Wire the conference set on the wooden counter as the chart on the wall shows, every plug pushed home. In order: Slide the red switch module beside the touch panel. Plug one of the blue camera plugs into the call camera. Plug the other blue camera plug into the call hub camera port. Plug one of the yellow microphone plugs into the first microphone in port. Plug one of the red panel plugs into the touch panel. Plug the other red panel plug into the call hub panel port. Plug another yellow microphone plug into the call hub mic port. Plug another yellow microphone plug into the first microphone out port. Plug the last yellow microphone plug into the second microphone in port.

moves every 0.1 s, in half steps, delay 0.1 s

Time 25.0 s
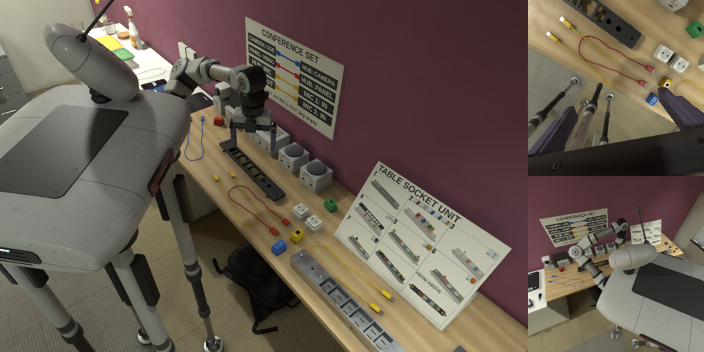C543 R490677478500600500599500483110e432647541

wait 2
R499502498496498501500
R498504493491494502500e493502504
R495508488487490503500e486500507
R494510482481486504500e479500509
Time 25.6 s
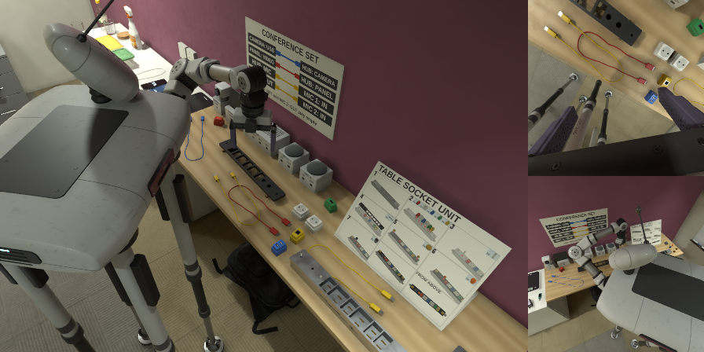C543 R489677477499600496599500485110e431648542

R493510478474480504500e472504512
R492508473468474507500e468506515
R491504469463468509500e463506516
R494498464456464512500e456506518
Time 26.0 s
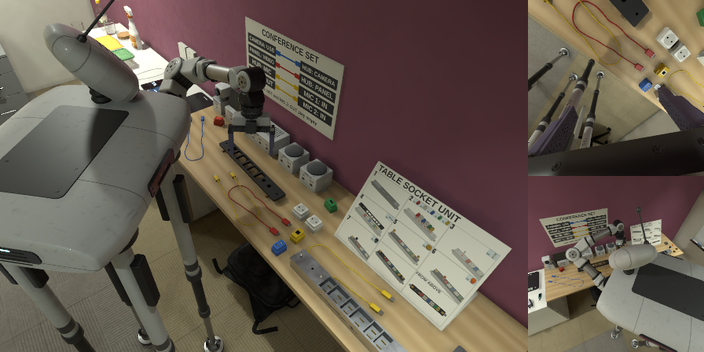C543 R488679472498597477600503500110e426648544

R497492462452458513500e450508519
R503482464447450516500e444508519
R512472468440442518500e438510518
R525458475435436523500e433508515
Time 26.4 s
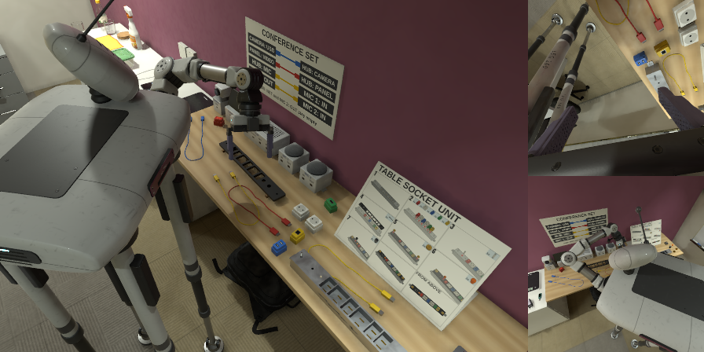C543 R488677464501583445594517528110e416649547

R536448488432430527500e429512514
R548436507427424530500e423512510
R560432533422420533500e418514509
R571430565418414534500e415514504
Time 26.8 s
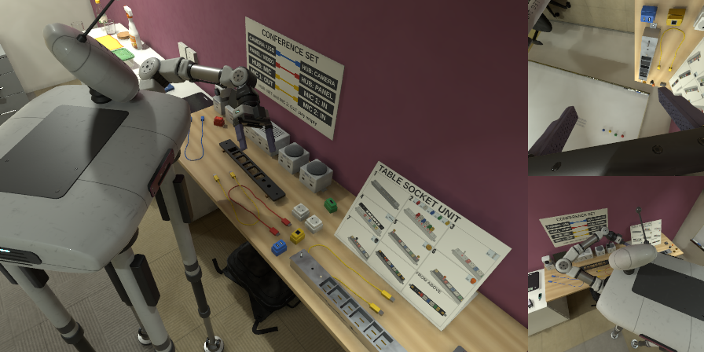C543 R496666463524551417566554552110e402651549

R575434598415410537500e412514499
R572444635411408538500e409514494
R566462670408406539500e408514490
R550486701404404540500e409514484
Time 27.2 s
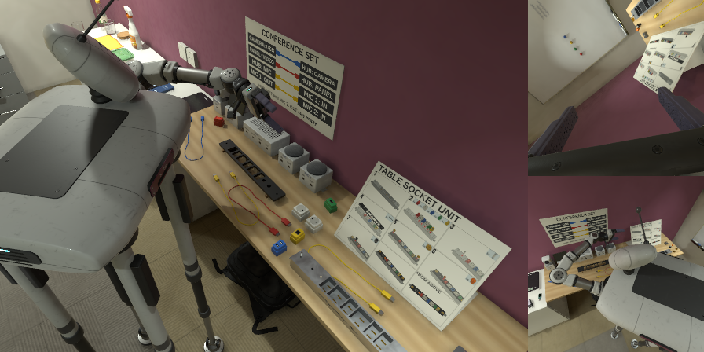C543 R510653485568513427516593532110e385653549

R523512726402402538500e407514477
R491544739403400536500
R458572743401400534500
R423596734402400532500
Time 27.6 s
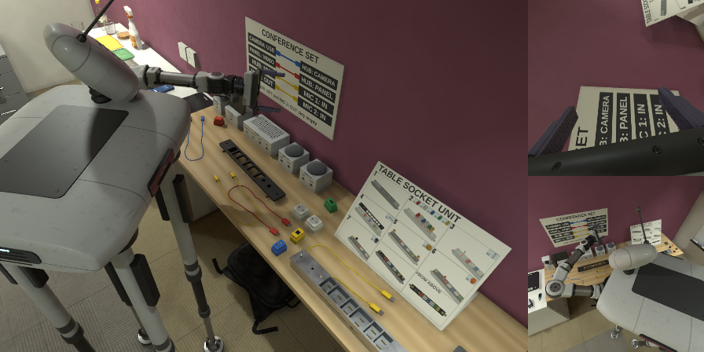C543 R513658531598503483491593464110e367656544

R390614716407402529500e424510459
R365624692411404526500e432510459
R347626663418406523500e441512463
R338618634425410521500e451508465
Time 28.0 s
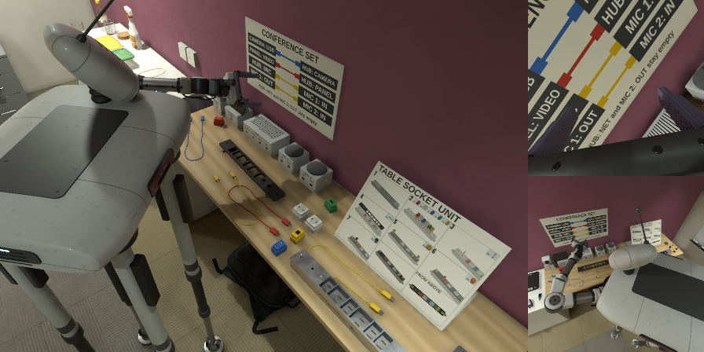C543 R490681573587530539520551416110e351658536

R336604606433416521500e460506470
R342590581440422518500e471508476
R351576561444430517500e478504480
R364560543451436517500e484506488
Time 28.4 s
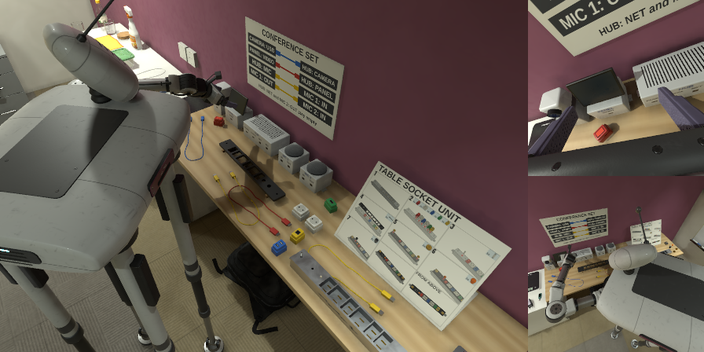C543 R457701593552562558564517425110e342661530

R380546528455444516500e489506493
R397534516460452513500e493506496
R412524507465460510500e495504497
R426516501469466509500e497504497
